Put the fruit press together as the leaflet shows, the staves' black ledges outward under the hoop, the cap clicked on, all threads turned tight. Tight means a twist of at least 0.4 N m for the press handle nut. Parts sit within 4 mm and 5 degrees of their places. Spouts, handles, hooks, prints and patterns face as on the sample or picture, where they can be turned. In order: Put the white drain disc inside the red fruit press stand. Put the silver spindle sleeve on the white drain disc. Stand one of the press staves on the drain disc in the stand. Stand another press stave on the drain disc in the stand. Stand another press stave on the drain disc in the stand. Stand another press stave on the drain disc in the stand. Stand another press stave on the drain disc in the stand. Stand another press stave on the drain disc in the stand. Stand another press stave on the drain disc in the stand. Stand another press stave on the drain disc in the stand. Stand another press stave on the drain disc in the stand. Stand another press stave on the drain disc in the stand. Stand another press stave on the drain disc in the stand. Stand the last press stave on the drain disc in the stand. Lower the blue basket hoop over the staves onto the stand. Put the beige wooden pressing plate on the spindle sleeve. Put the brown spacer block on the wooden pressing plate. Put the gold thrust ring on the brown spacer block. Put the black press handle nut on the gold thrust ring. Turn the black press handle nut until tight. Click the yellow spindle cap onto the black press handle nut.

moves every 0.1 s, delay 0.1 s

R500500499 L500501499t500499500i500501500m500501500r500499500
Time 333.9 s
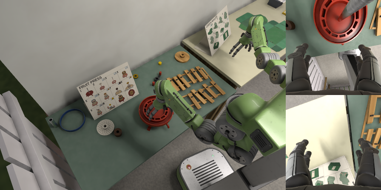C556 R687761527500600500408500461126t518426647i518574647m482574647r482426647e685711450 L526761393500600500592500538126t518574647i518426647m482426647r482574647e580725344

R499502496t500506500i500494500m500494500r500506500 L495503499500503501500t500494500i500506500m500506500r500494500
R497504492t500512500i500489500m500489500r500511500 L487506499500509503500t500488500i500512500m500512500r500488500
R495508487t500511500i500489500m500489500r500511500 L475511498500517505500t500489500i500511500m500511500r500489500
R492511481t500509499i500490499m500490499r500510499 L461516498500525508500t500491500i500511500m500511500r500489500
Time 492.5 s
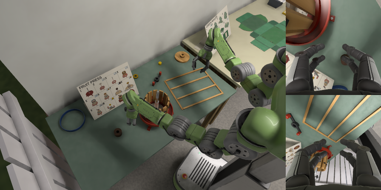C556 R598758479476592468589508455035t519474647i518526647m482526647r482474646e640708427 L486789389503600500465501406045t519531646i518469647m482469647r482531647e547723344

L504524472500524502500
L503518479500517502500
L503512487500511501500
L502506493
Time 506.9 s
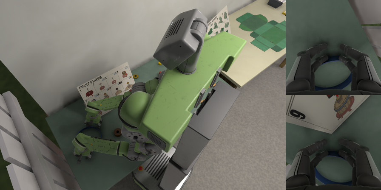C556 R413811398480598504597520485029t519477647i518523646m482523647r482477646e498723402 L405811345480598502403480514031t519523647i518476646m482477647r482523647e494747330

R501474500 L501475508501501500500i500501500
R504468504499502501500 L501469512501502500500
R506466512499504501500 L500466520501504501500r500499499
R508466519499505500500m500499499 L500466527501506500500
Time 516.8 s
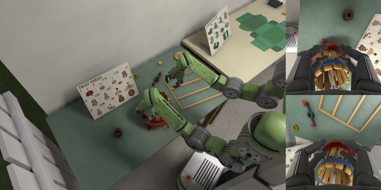C556 R554762455484598510577519439037t519473647i518526646m482526646r482474647e629721409 L500760384486598513418481555030t519523647i518477646m482477647r482522647e568727331

R537528539499499501500 L487528457502489497500
R537527540499499501500 L487529456502488497500
R537527540499499500500 L486529456503488497500
R536527539499499500500 L486529456503489497500
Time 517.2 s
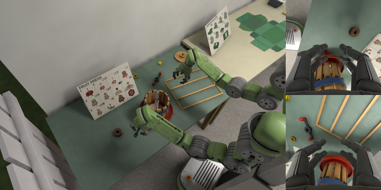C556 R570773472482598507578518440037t519473647i518526646m482526646r482473647e636725414 L493772365489598515409483539030t519523647i518477646m482477647r482523647e568731323

R536527539499499501500 L486528457502489497500
R536526539499499501500 L487527458502489497500
R535525537499499501500 L488526460502489498500
R533524535499500501500 L489523464502490498500
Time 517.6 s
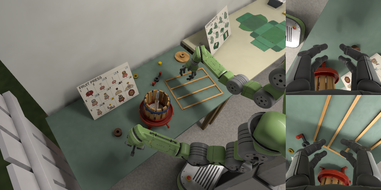C556 R586785489481598504578518441037t519473647i518526646m482526646r482473647e640726422 L487784347491598517403487523030t519523647i518477646m482477647r482523647e567734317

R528520530499500500500 L491519470501492498500
R523516524 L493516476501494498500
R516512517500500500500 L495511483500495499500
R511508510 L497507488500497500500
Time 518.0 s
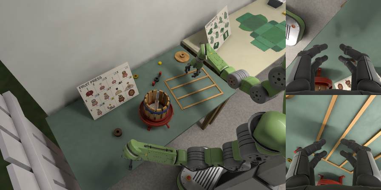C556 R598794502480598501579517441037t519473647i518526646m482526646r482473647e642725430 L482792334493598519401491510030t519523647i518477646m482477647r482523647e564734314

R506504505 L499504493
hold
hold
L501501500
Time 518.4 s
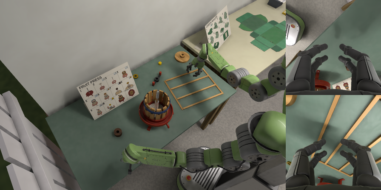C556 R599794503480598502579517441037t519473647i518526646m482526646r482473647e642725431 L482793332492598519401490510030t519523647i518477646m482477647r482523647e564735313

hold
hold
B502499500
B509495500
B518489500
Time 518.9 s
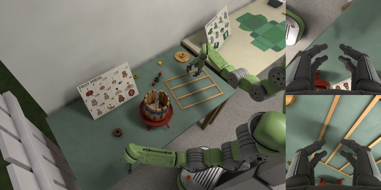C556 R599794504480598502579517441037t519473647i518526646m482526646r482473647e641725433 L482793333492598519401490510030t519523647i518477646m482477647r482523647e563735315

B528483500
B536478500
B543474500
B547472500
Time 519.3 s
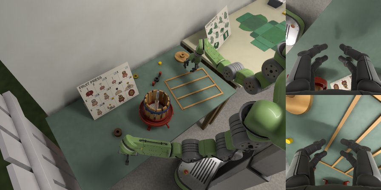C556 R591794524480598502579517440037t519473647i518526646m482526646r482473647e635725449 L474793353492598518401490510030t519523647i518477646m482477647r482523647e557735331

B549470499
B549470499
B548471500
B545473500
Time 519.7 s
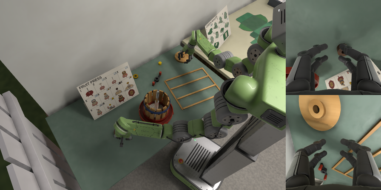C556 R584795544481598502579517440037t519473647i518526646m482526646r482473647e627725473 L467793374492598518401490510030t519523647i518477646m482477647r482523647e549735355

B540476500
B533480500
B525485500
B516491500
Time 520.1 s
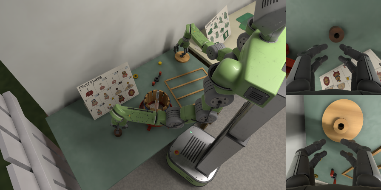C556 R578795562481598502579516440037t519473647i518526646m482526646r482473647e621725489 L461793391492598518401491510030t519523647i518477646m482477647r482523647e543735371

hold
hold
hold
hold
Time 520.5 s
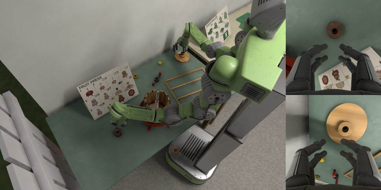C556 R578794562480598502578517440037t519473647i518526646m482526646r482473647e621725490 L461793391492598519401490510030t519523647i518477646m482477647r482523647e542735372

hold
hold
hold
hold
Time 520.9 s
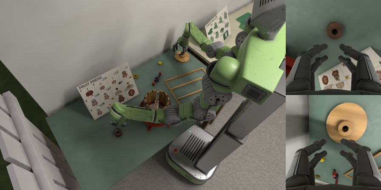C556 R577795563481598502579517440037t519473647i518526646m482526646r482473647e620725491 L460793392492598518401491510030t519523647i518477646m482477647r482523647e542735373

hold
hold
hold
hold
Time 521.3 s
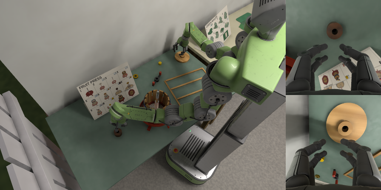C556 R578794562480598502578517440037t519473647i518526646m482526646r482473647e620725491 L460793392492598519401490510030t519523647i518477646m482477647r482523647e542735372

hold
hold
hold
R508502501500501497500
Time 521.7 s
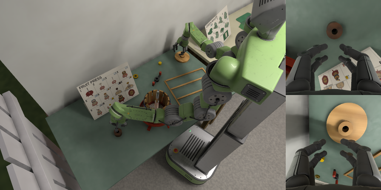C556 R577795562481598502579517440037t519473647i518526646m482526646r482473647e620725491 L460793392492598518401490510030t519523647i518477646m482477647r482523647e542735373

R516504504499501492500
R523507507499502488500
R526510509499502487500
R520514506499501491500
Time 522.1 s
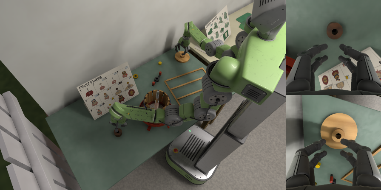C556 R587797565495600500579504438037t519473647i518526646m482526646r482473647e619723494 L460793392492598518401490510030t519523647i518477646m482477647r482523647e542735372

R510517502500501495500
R503518500
R501516500
R500515499
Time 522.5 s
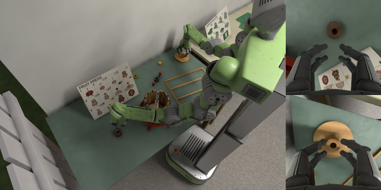C556 R589804566500600500578500438037t519473647i518526646m482526646r482473647e618723497 L460793392492598518401490510030t519523647i518477646m482477647r482523647e542735372

R500513499
R500507500
R501503500
hold
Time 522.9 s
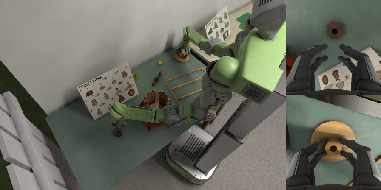C556 R589808566500600500578500438037t519473647i518526646m482526646r482473647e618724497 L460793392492598518401490510030t519523647i518477646m482477647r482523647e542735372

hold
Rt500503500i500498500m500498500r500503500
R500501500t500505500i500495500m500496500r500505500
R500502500t500505500r500505500
Rt500505500i500495500m500496500r500505500
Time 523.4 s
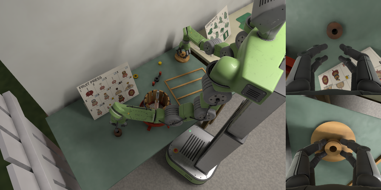C556 R589808566500600500578500438029t519478647i518523647m482523646r482477647e618724497 L460793392492598518401490510030t519523647i518477646m482477647r482523647e542735373

Rt500505500i500501500m500496501r500505500
Rt499500500i500501500r500500499
Rt500501500i500498500m500499500r500502500
R501499499t500507498i500487497m500491497r500510497
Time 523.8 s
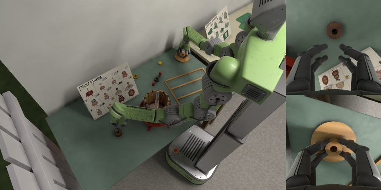C556 R589808566500600500578500438029t518479647i518524647m482521647r482478647e618724497 L460793392492598518401490510030t519523647i518477646m482477647r482523647e542735372

R501491499t500514495i500479493m500483493r500519494
R499481498t500517493i500476490m500478490r500523490
R495472490499499500500i500479491m500479491r500521491
R490468478497499500500
